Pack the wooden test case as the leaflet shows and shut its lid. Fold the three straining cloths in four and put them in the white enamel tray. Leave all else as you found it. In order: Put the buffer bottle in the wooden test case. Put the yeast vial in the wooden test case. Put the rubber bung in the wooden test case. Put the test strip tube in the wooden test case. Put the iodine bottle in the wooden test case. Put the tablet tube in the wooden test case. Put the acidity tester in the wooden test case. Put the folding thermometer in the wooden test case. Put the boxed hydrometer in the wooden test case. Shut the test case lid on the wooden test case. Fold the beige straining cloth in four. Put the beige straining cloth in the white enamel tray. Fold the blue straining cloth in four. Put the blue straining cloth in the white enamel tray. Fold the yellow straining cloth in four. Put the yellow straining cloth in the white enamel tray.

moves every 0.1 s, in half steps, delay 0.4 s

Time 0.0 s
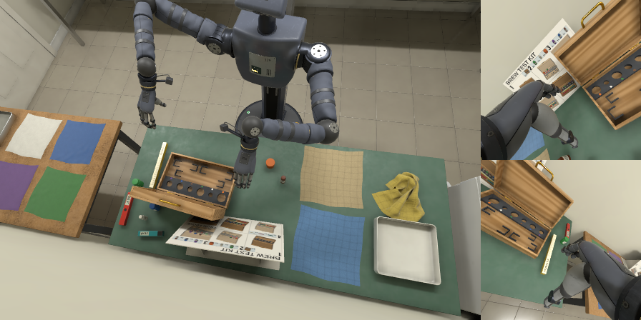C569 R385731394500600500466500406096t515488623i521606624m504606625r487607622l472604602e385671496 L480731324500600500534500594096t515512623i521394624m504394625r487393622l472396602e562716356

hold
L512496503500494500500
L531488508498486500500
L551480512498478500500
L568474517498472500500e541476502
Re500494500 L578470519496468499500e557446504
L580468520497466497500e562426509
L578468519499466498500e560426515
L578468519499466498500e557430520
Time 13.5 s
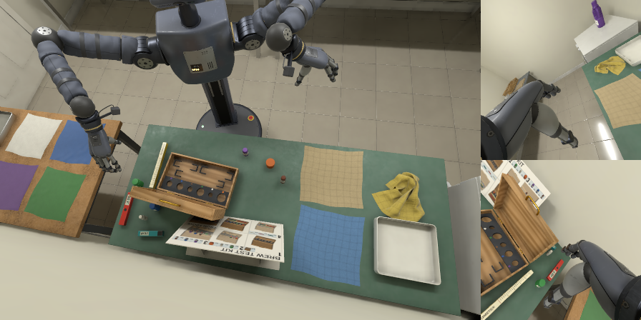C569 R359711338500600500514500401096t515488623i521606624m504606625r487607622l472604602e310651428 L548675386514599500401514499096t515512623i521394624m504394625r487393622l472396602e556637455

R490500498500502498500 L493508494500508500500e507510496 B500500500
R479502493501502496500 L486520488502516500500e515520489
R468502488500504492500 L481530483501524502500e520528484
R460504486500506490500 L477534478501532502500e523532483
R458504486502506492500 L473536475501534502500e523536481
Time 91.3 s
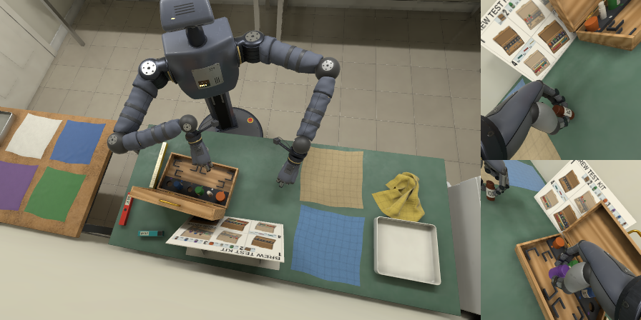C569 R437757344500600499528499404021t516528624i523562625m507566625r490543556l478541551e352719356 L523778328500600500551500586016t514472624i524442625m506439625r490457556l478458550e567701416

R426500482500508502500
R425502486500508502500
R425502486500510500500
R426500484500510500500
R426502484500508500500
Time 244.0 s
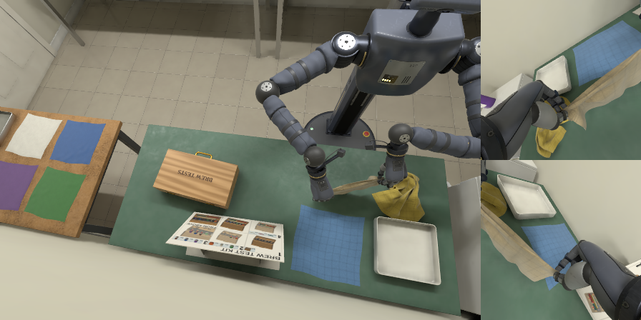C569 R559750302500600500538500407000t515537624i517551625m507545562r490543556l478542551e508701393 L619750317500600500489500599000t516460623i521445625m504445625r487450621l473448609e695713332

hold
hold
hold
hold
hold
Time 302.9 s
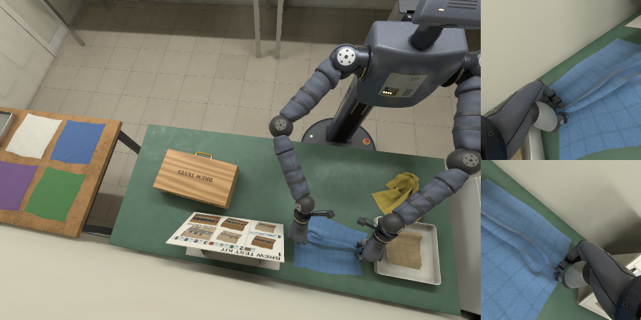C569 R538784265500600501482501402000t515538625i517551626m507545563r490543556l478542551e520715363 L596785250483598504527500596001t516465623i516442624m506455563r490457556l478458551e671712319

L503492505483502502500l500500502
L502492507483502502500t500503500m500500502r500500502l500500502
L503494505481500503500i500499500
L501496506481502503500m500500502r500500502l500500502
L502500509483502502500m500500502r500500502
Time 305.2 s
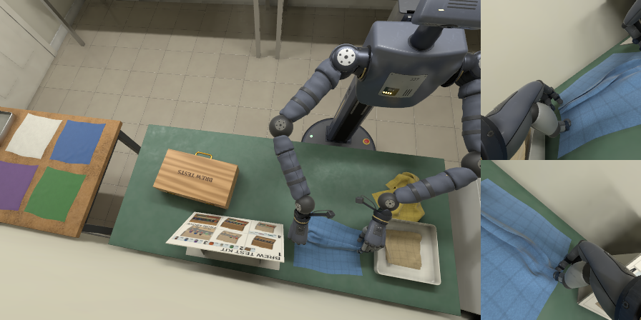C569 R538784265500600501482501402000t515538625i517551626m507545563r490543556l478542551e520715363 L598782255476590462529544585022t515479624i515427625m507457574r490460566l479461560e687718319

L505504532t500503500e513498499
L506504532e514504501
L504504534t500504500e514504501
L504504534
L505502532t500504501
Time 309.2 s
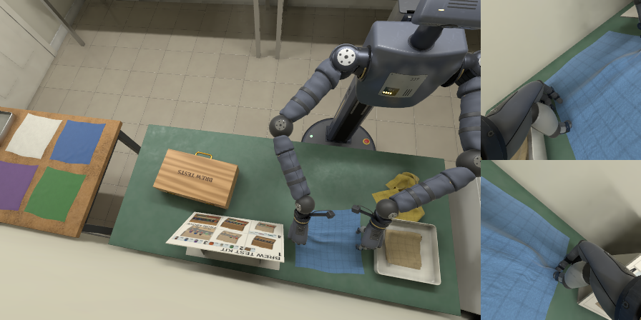C569 R538784264500600501482501402000t515538625i517551626m507545563r490543556l478542551e520715363 L598784261491600502522500598026t515482624i515425625m507457574r490460566l479461560e678711317

L500506500
L500510500
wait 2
Lt500493500i500508500
Lt500499500i500502500
L500508500t500494499i501507499m500500499r500500498l500499498
Lt500491498i501509498m500500497r500500497l501500497
Lr500500497l501500497
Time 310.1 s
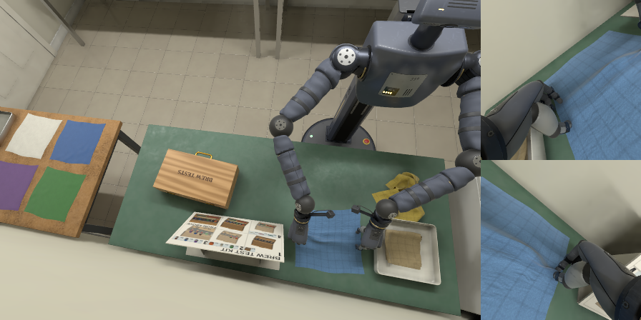C569 R538784265500600500482500402000t515538625i517551626m507545563r490543556l478542551e520715363 L598785261491600502522500598026t515482624i515425625m507457574r490460566l479461560e677712318

Lm500500497r500500497l501500497
Lt500496500i500503500m500500497r500500497
Lm500500497r500500497l500500498
Lt500497500i500503500m500500497r500500497l500500498
Lt500497500i500503500m500500497l500500498
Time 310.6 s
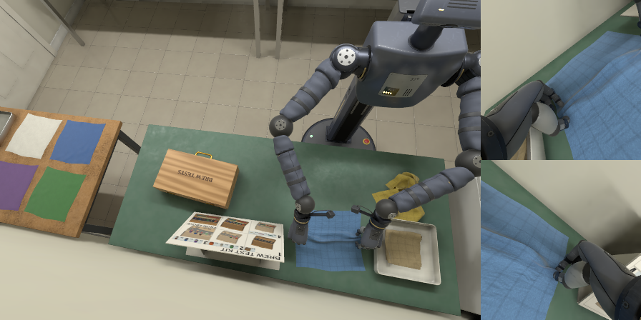C569 R538784265500600501482501402000t515538625i517551626m507545563r490543556l478542551e520715363 L598785261491600502522500598010t515472623i516436624m507457571r490460563l479461557e677712318

Lt500497500i500503500m500500497r500499497l500499498
Lt500497500i500503500m500500497
Lt500497500i500503500m500499498l500499499
Lr499499499l500499499
Li500501500m500499500r499498500
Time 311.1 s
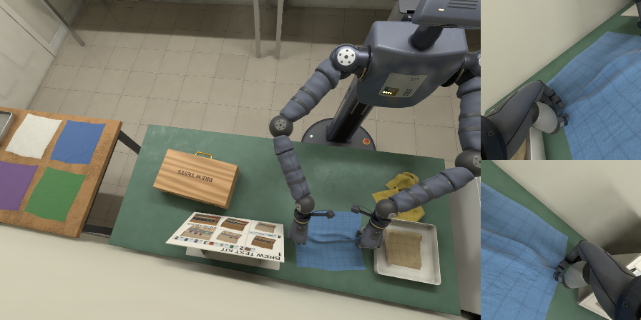C569 R538784265500600501482501402000t515538625i517551626m507545563r490543556l478542551e520715363 L598785261491600502522500598004t515467623i516440624m507457566r491460559l479461553e677712318

Lt500498500i500501500m500499501l500500501
L500506500t501495499i501504499l500500501
Li501505499m500499500r500499499l500499500
L500508500t500495499i501505499l500499499
Lm500500499
Lt500495499i500504499
Li500505499
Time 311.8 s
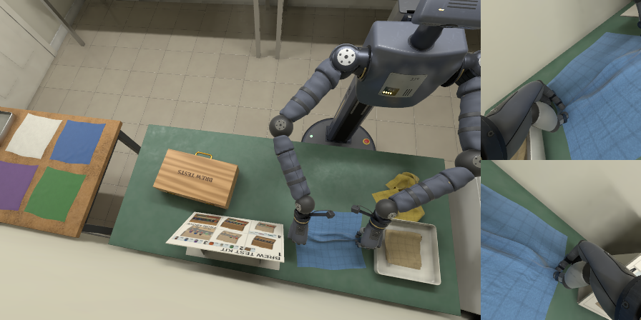C569 R538784265500600501482501402000t515538625i517551626m507545563r490543556l478542551e520715363 L598785261491600502522500598000t516463623i517444624m507455564r490458557l478459552e677712318

Lt500495499
Li501505498r500500499
Lt500494498i501506498
hold
hold
hold
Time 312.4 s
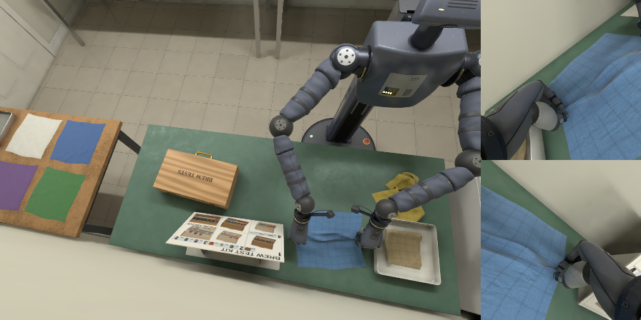C569 R538784265500600501482500402000t515538625i517551626m507545563r490543556l478542551e520715363 L598785261491600501522501598000t516462623i516446624m507455563r490457556l478458551e677712318

R500498498 L500504500
R500492498 L500498500
R499484498 L500488500
R498476500 L502480500
R502474500 L502476500
R502476500 L500474500
R500476500 L500476500
R500478500 L500478500
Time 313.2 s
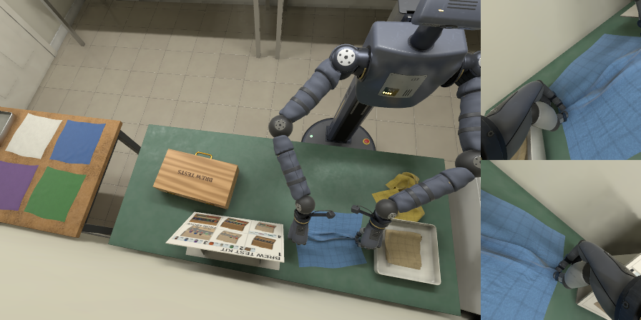C569 R537783264500600501482501402000t515538625i517551626m507545563r490543556l478542551e519714363 L598784261491600502522500598000t516462623i517447624m507455563r490457556l478458551e678711317

R500484500 L500484500
R500488500 L500488500
hold
hold
hold
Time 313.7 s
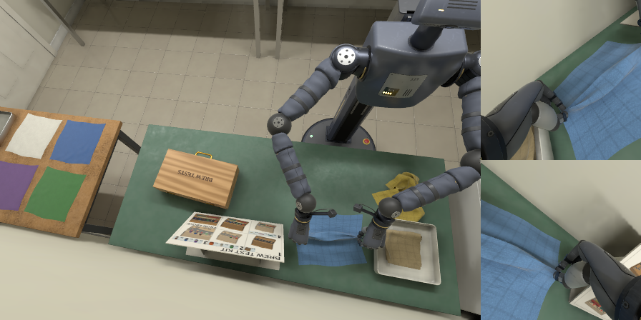C569 R538776264500600501482501402000t515538625i517551626m507545563r490543556l478542551e518712364 L598777261491600502522500598000t516462623i517447624m507455563r490457556l478458551e679708317

hold
R500492500500498498500 L500490502
R500482500499494498500 L500478502500498498500
R500474502499490498500 L501466502500496498500
R501470504500486498500 L501458506500496498500e501470494
R501468502501486496500 L501456506499496496500
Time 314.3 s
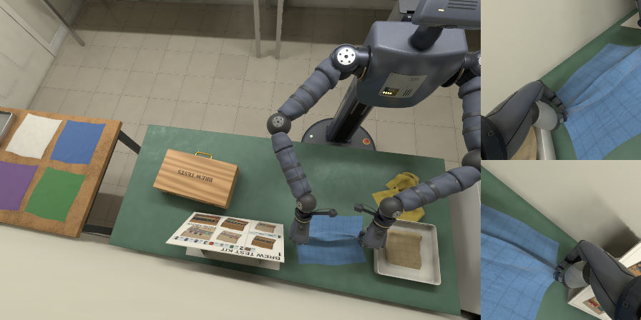C569 R537775264500600501482501402000t515538625i517551626m507545563r490543556l478542551e517711364 L598776261491600502522500598000t516462623i517447624m507455563r490457556l478458551e680707316

R501468502499486496500 L502458507499496496500
R499468504499486496500 L502460511500494498500
R501468504499486496500 L505460514500494498500
R503466505499486498500 L507464520500494498500
R504468507500486498500e492482506 L509466523500492500500
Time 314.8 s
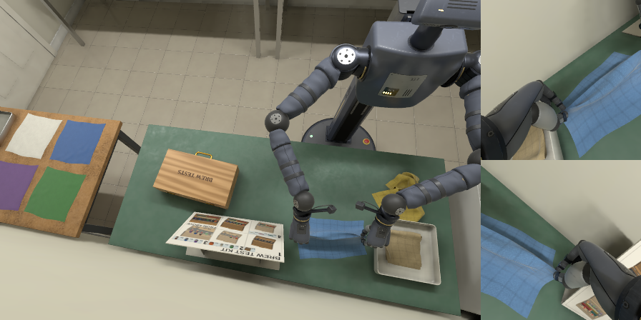C569 R538768265502600501491501400000t515538625i517551626m507545563r490543556l478542551e515708365 L598767262494600501519500598000t516462623i517447624m507455563r490457556l478458551e680701315

R508468510500488498500 L508468527500492500500
R509468513500490498500 L511472530500492498500
R511470515500490500500 L512476534500490498500
R513470515500490500500 L512480536500490500500e511482498
R515474516500490500500 L512484536500490500500e511482498
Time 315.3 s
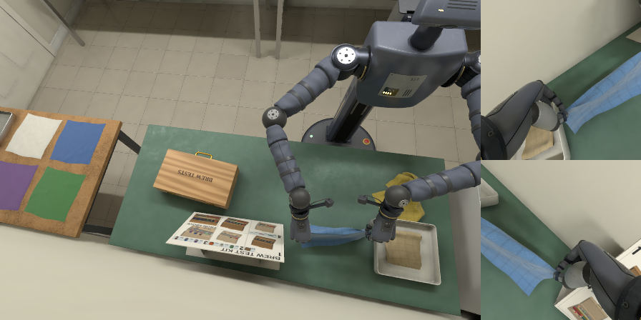C569 R538759266505600500505500400000t515538625i517551626m507545563r490543556l478542551e513705367 L600756266495600501512500599000t516462623i517447624m507455563r490457556l478458551e683696314

R515480516500490500500 L514486536502490500500
R516486518500488500500 L513492538502490500500
R520490519500486500500 L513496540500488498500
R520496517500486500500 L515500541500488498500
R520502517502486499500 L514502543500488500500
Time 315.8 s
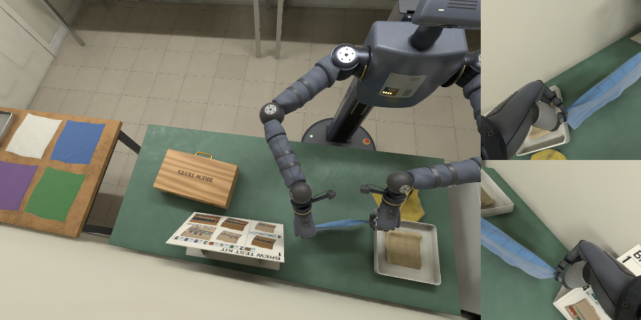C569 R541751270506600501515500401000t515538625i517551626m507545563r490543556l478542551e511702370 L603750276495600500503500600000t516462623i517447624m507455563r490457556l478458551e686691314

R520504517502486499500 L514504543500488500500
R522504518500486500500 L515506541500488500500e498498500
R519504515500486500500 L514506536502488499500e499498498
R517504514500488500500 L511502531502490499500e496500499
R514502512500492500500 L508502527500492500500e496502499
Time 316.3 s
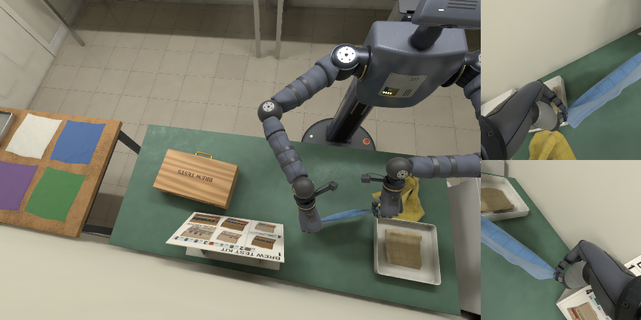C569 R547749275506600502527500404000t515538625i517551626m507545563r490543556l478542551e509702372 L607749287495600500492500600000t516462623i517447624m507455563r490457556l478458551e688691314

R511500507500494500500 L506500518500494500500
R505500503 L504500509
hold
hold
hold
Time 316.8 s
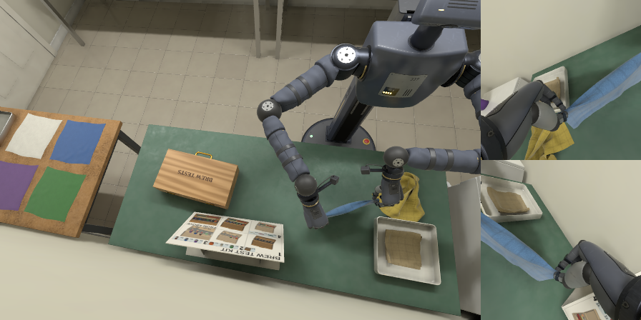C569 R551750279505600502538500407000t515538625i517551626m507545563r490543556l478542551e508702373 L610750296495600499482500598000t516462623i517447624m507455563r490457556l478458551e688691314

hold
hold
L500500500
hold
hold
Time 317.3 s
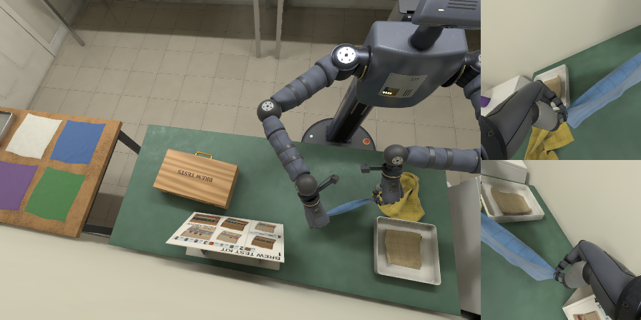C569 R552750279505600502539500408000t515538625i517551626m507545563r490543556l478542551e508702373 L610750297495600499481500598000t516462623i517447624m507455563r490457556l478458551e688691314

hold
hold
hold
hold
R498506508498500500500 L498504508498500500500
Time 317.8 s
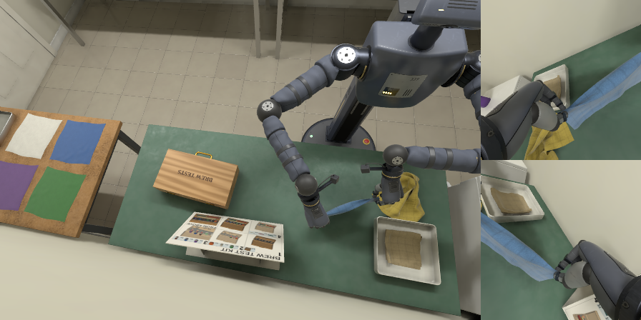C569 R552750279505600503539500408000t515538625i517551626m507545563r490543556l478542551e508702373 L610750297495600500481500598000t516462623i517447624m507455563r490457556l478458551e688691314

R496510516496500499500 L494510515
R492516523496500499500 L492516523496500499500
R493520527496500499500 L491520527494500499500
R493522529495500497500 L491522527494498499500
R491522527495500497500 L491522527494498499500
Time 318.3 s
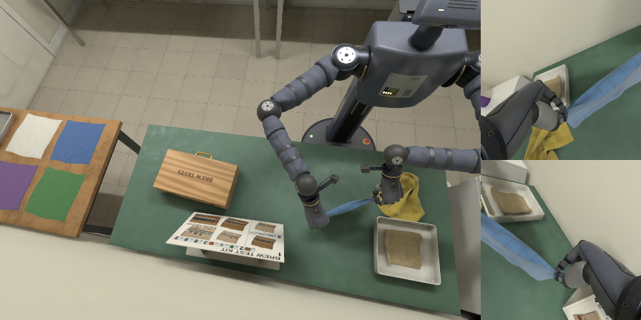C569 R552751280505600502539500408000t515538625i517551626m507545563r490543556l478542551e508703374 L610750298495600499481500598000t516462623i517447624m507455563r490457556l478458551e687691314

R491520527494500499500 L491522529494500499500
R491522527496500499500 L491522527
R493524527497500497500 L491522529496500499500
R493522527497500497500 L493522527494500501500e476512504
R491524527496500499500 L493524527e474510506
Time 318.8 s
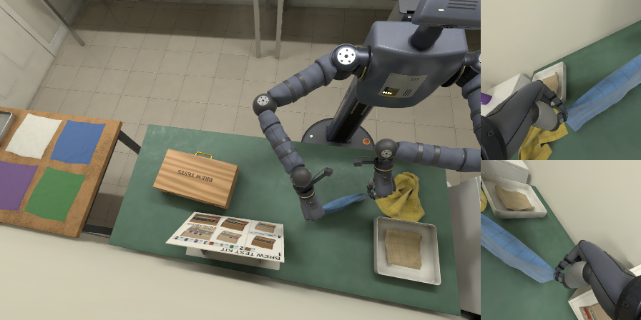C569 R550756287507600497539495408000t515538625i517551626m507545563r490543556l478542551e504705383 L608756305496600494480505598000t516462623i517447624m507455563r490457556l478458551e682695314

R491524527494500499500 L492522525496500499500
R491524527 L492524525494500499500
R492524525497500497500 L493524527
R492524525495498497500 L491524527496500499500
R491524527 L492524525494500499500e479532509
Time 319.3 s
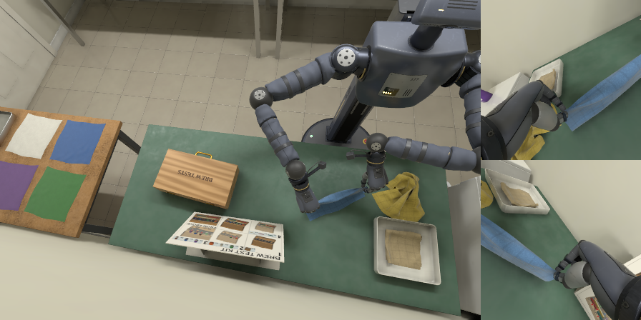C569 R548762294509599493539490408000t515538625i517551626m507545563r490543556l478542551e501706391 L606762312496599490480509598000t516462623i517447624m507455563r490457556l478458551e676699316

R493522527496500499500e494494523 L492524525494500499500e483546512
R494524525494500499500 L493524527496500499500e488554516
R492522525 L493522527496500499500e489554518
R491524527497500497500 L493524527496500499500e489554520
R491524527495500497500 L491524527494500499500e489550520
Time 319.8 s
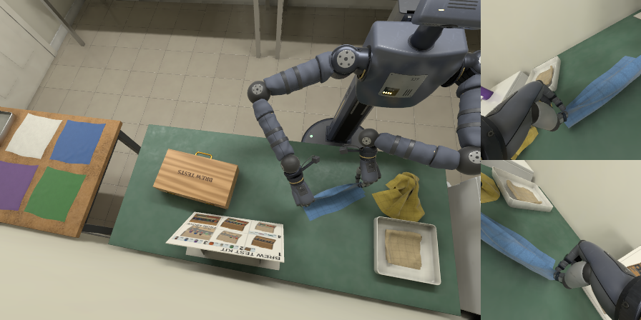C569 R546769301511599489540486409000t515538625i517551626m507545563r490543556l478542551e499706399 L603769319498599485481514597000t516462623i517447624m507455563r490457556l478458551e670705318

R491524527 L491524527494500499500e487546521
R493522527496500499500 L491524527494500499500e483532519
R494522525494500499500 L494522525e478512513
R494522523 L494520523496500501500e475498508
R493518521496500499500 L493518521496500499500e473494508
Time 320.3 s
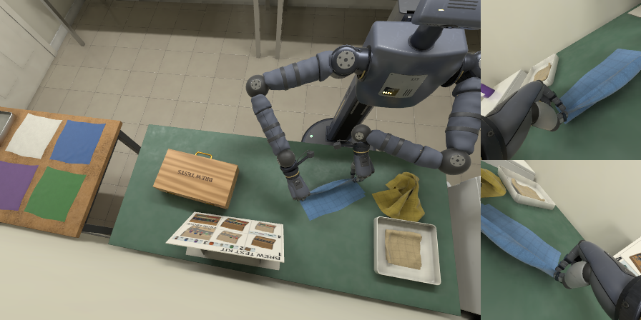C569 R543776308513598484539481410000t515538625i517551626m507545563r490543556l478542551e498705405 L601775326499598481481519596000t516462623i517447624m507455563r490457556l478458551e666719323

R494514517 L494514517e480496507
R497510512499500498500 L497508512498500500500e486498505
L501506506
hold
L500500500
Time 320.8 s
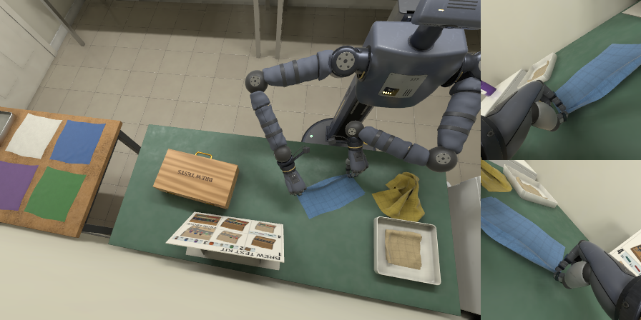C569 R541781315514597481539477411000t515537625i517551625m507545563r490543556l478542551e497704410 L599781333500597476481523595000t516462623i517447624m507455563r490457556l478458551e660723327

hold
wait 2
R500500502 L500500502500502500500
R499500506500502500500t501506498i501494498m500500503r500499502l500499501 L499500504500504500500t500498500i500500499m499500502r500501502l501501501e506508501
R498500510t500496499i499507500m500499506r500498507l501497503 L499500506501506502500t499506501i499492501m499501507r500501503l501501503e510510500
R498500510500502500500t500490500i498515500m500499510r500498506l501498507 L500500508501506502500t499511502i498487502m500501506r500502508l501502507e510510500
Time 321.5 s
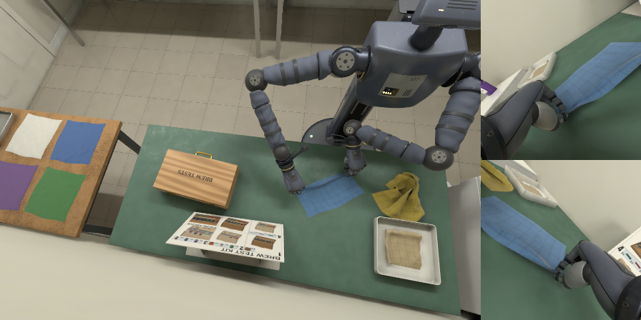C569 R541783316515597480539476411000t515537625i517551625m507545563r490543556l478542551e497704411 L599783334500597475481524595000t516462623i517447624m507455563r490457556l478458551e658723327

R498500510500502500500t500489500i498517500m500499508 L500500510500508502500t499511501m500501508r500501505e510512502
R498500508500502500500i499511500r500500502l500500504 L498500510500508502500l500501504e510514502
R498500508500502500500m499500502r500500502 L498500508501508502500t500503500i500497500r500500502e510512502
R498500510500504500500r500500502l500500501 L498500508501508502500l500500501e510512502
R497500512r500500502 L498500508501508502500r500500502l500500501e510512502
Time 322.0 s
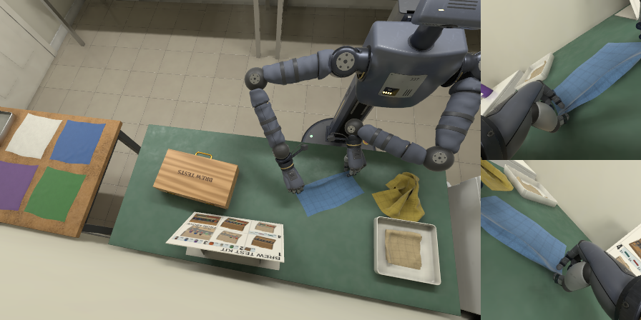C569 R540783318514597480537476410006t515531624i515560625m507543571r490541562l479539556e497703412 L598783336498597476485523596007t515469624i515437625m506456570r490459562l479460556e660725328

R498500510500502500500r500500502 L500500510501508502500r500500502e512514503
R500500510500502500500 L498500510500506502500e509514504
R500500510500502500500 L498500510500506502500e507512504
R498500510500502500500 L498500508501508502500e510512502
R496500509500502502500 L498500508501508502500e512512503
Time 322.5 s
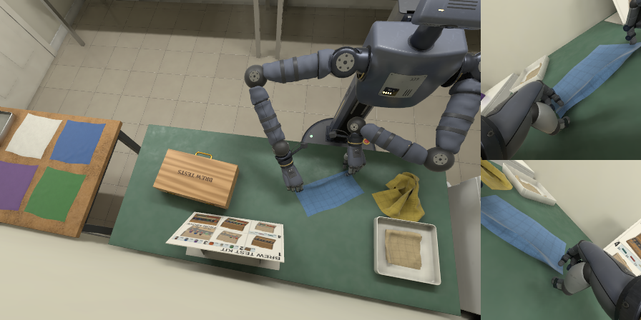C569 R539783321514597479535476409015t515526624i515567625m506543574r490540565l478539559e497702415 L597783338494597477492522597014t515474624i515433626m506457574r490459565l478461559e662728328

R498500508500502502500 L498500508501506502500e511514505
R500500508500502500500 L498500508500506500500e511514505
R499500506 L501500506500504500500e509514506
R499500504500502500500 L499500504500504502500e509512504
R500500502
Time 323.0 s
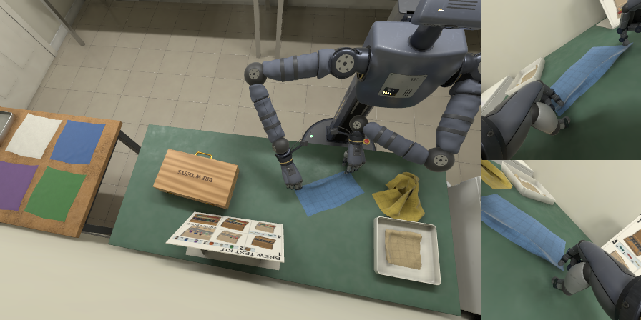C569 R539783323513597479533476409015t515526624i515567625m506543574r490540566l478539559e497701417 L597783341490597479498521598014t515474624i515433626m506457574r490459566l478461559e665732329

L500500500500500500500
hold
hold
hold
R499482504t500492500i500509500 L502482500t500508500i500492500e505508503
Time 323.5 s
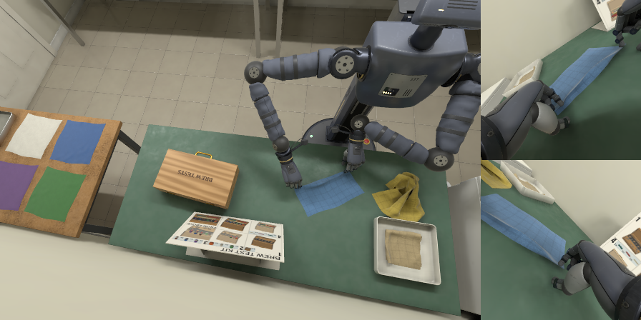C569 R538783324512597479532476408015t515526624i515567625m506543574r490540566l478539559e497701419 L596783342489597479501521598014t515474624i515433626m506457574r490459566l478461559e667735331

R498464508500500498500t500483500i500517500 L502466499t500516500i500484500e511512505
R502458509502504499500t501478500i500522500 L501460494502506500500t500523500i500478500e518510500
R508460508505512497500 L501460486504512501500e526504494
R517474504505520495500t500491500 L500472473506518501500e535490484
R523486499505526495500 L500484465506522501500
R525492498507528496500 L501488461506526501500
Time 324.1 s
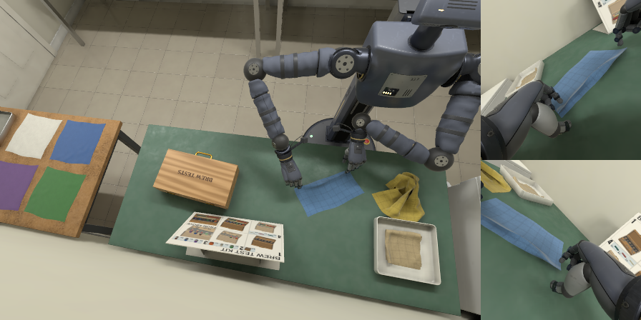C569 R538778325513597479531476408033t515514625i515580626m506543574r490540566l478539559e497698420 L596778342489597480502521598031t515485625i515421626m506457574r490459566l478461559e668736331

R523492497507528496500 L501490463506526501500
R523492499505528495500 L501490463506526501500
R523490499506528493500 L499490463508526502500
R523490499506528493500 L501490463508526502500e547466483
R523492499507528496500 L501490463506526501500e543464484
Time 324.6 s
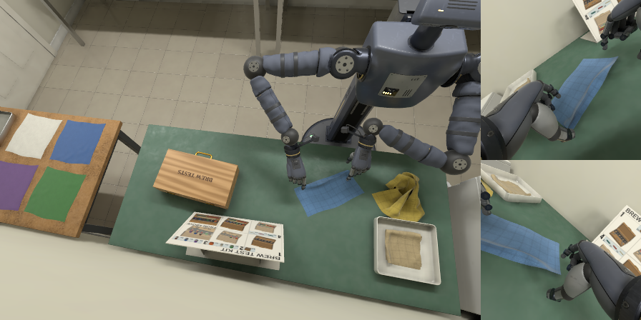C569 R543773326512598482510481402051t515501625i515591625m506543574r490540566l478539559e497697422 L596772334485598487521516596051t515499624i515409626m506457574r490459566l478461559e679733326

R523494499507528496500 L499490463506526501500
R525492500507528496500 L498490465508526502500
R525492498505528495500 L496492466508526502500
R523496497505528495500 L494496468506526501500
R523502499503528495500 L489500470506526501500
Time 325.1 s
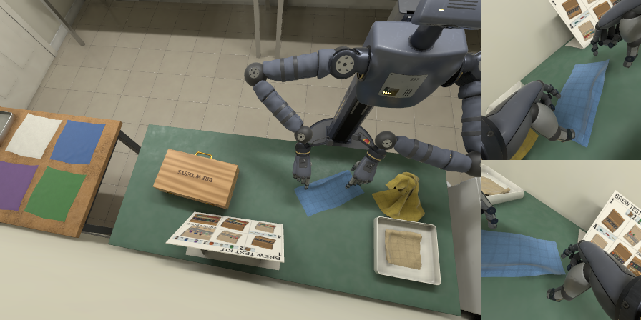C569 R549770326513598484482486403051t515501625i515591625m506543574r490540566l478539559e497702417 L596770324483598498545510589051t515499624i515409626m506457574r490459566l478461559e692724321

R525504500501528494500 L482502473506526501500
R527504500499528494500 L481506477506526501500
R525504500499528494500e518536461 L480508479506528501500
R525506498499528494500e520536460 L481506477506528501500
R527506498499528494500 L481506477506526501500
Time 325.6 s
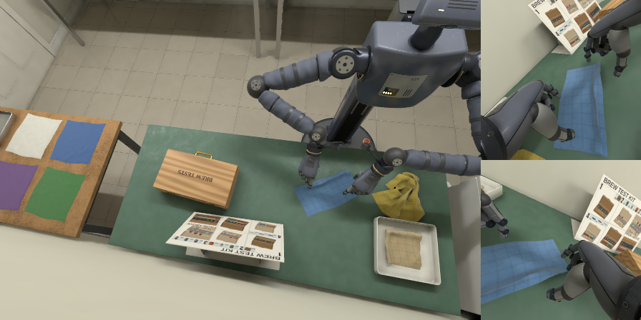C569 R556769326514598484456492411051t515501625i515591625m506543574r490540566l478539559e499711409 L594768315483598509566505575051t515499624i515409626m506457574r490459566l478461559e699718319

R527506500499528496500 L479506476506526501500
R525506500499528496500 L481508477504526499500e473482493
R525506498499528494500 L481506477504526501500e472486495
R525506498501528494500 L481506477506526501500
R525506500501526494500 L480506479506524501500
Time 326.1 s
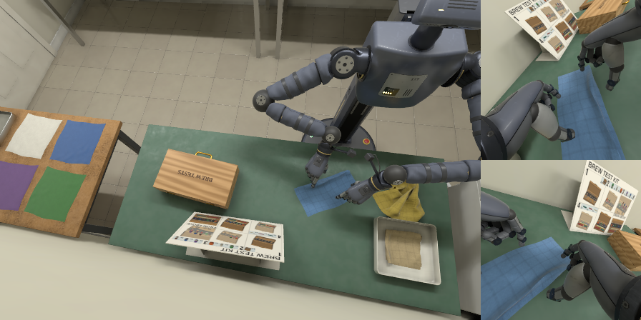C569 R563771325515597480433495426051t515501625i515591625m506543574r490540566l478539559e504721399 L588770309485597519583502556051t515499624i515409626m506457574r490459566l478461559e696712317

R521504499499522496500 L483506484504520501500
R515502499499516498500 L488504489502516500500
R512502501500512498500 L492502492502512500500
hold
R502500500500502500500 L500500500500502500500
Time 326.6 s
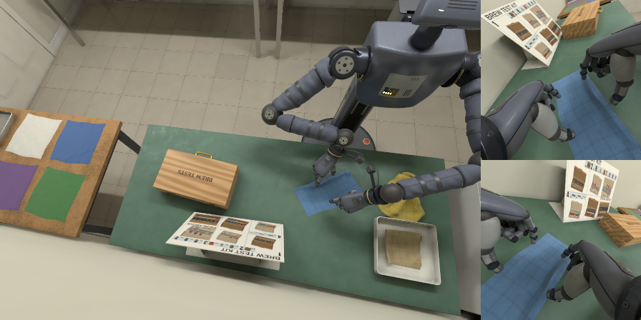C569 R570772325515596476416499446051t515501625i515591625m506543574r490540566l478539559e513733389 L583772303490596527594500535051t515499624i515409626m506457574r490459566l478461559e688711317

R500500500 L500500500
hold
L500500500
hold
hold
hold
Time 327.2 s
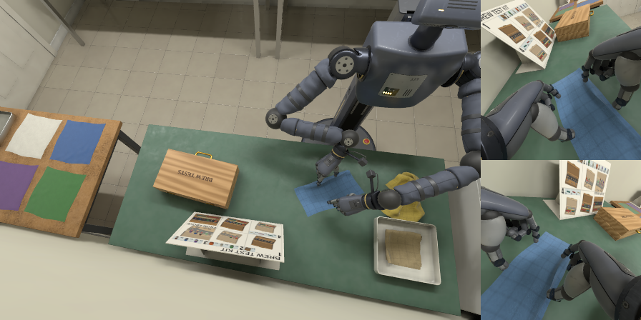C569 R572773325514596474412500453051t515501625i515591625m506543574r490540566l478539559e517737386 L581773302492596528596500528051t515499624i515409626m506457574r490459566l478461559e683714318

hold
L502498500
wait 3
R500506500t500504500i500495500 L498506500t500495500i500504500
R498512500 L498514501
R496520499500502498500t500504500i500495500 L498520501t500495500i500504500
R496524499t500504500 L498524500i500501500
R496526499500504500500i500497500e499502504 L498526500t500493500i500506500m500500499r500500498l501500499
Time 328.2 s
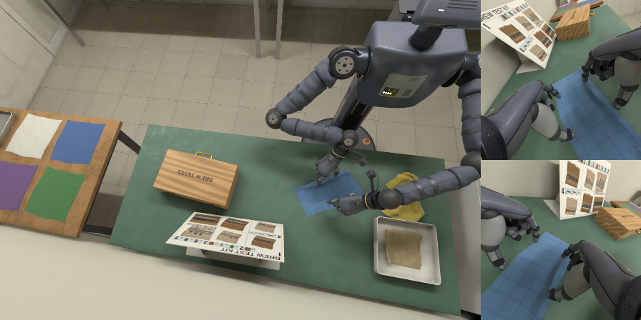C569 R572773325514596474412500452051t515501625i515591625m506543574r490540566l478539559e517737386 L582773302492596528596500528051t515498624i515409626m506457574r490459566l478461559e684714318

R498526500t500507500i500492500m500500497r500500498l501500498 L498526501t500499500i500501500m500499500r500501500l501500500
R498526500500502500500t501500500i500499500m501500500r500500501l501500500 L498526501t500495500i500505500m500500499r500500499l500500499
R498524500500502500500t500499500i500503500m500500501r500500501l500500501 L498526500t501502500i500498500m500500501r500500501l500500501
R498518500 L500520500t500502500
R498512500 L500512500
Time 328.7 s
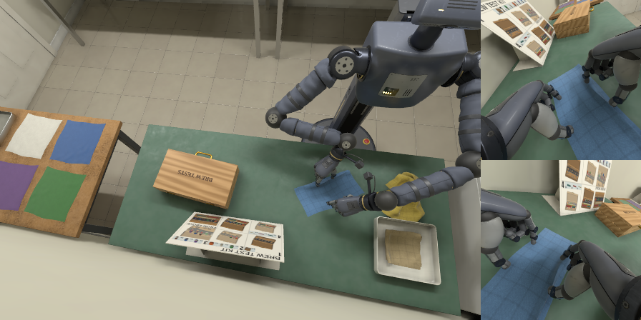C569 R571779324514596474411500454041t515508625i515584626m506543574r490540566l478539559e517738387 L581779302492596528596500528039t515490624i515416626m506457574r490459565l479461559e682717319

R498506500 L500506500
hold
hold
hold
L500502500
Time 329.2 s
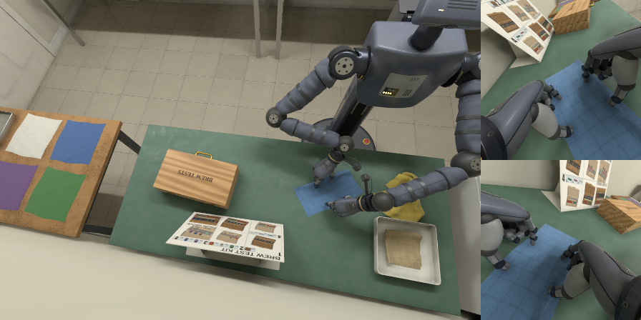C569 R570784324513596474411501455042t515508625i515585626m506543574r490540566l478539560e517739389 L580784302492596528596500528041t515491624i515415626m506457574r490460566l479461560e681721320

R502502500 L500504500
R502504500 L500504502
R500506498 L500506502
R500506498 L500506502
R500506500500502500500
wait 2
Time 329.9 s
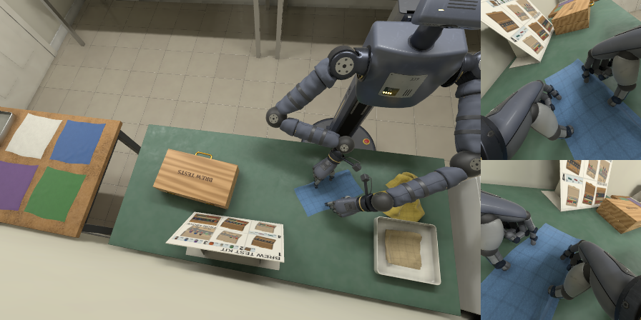C569 R570784324513596474411500455042t515508625i515585626m506543574r490540566l478539560e518740389 L580785302492596528596500528041t515492624i515414626m506457574r490460566l479461560e680721320

L500508502i499500499
Rt501500500i499500500
hold
Lt500499500
hold
Li500500501
Rt500501500 Li501500501
Rt500508500i500492500 Lt500491500i501510500
